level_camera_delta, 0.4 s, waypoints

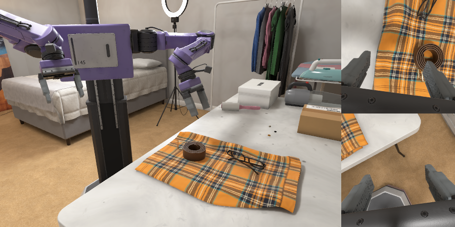R -356 184 700, 30 87 -38, -80 1 -61, 92. L 110 278 808, 35 90 -24, -55 -1 -84, 94. Camera 444, -1 34 94, 100 2 0

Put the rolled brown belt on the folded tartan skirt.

R500500500 L512484531501500500500
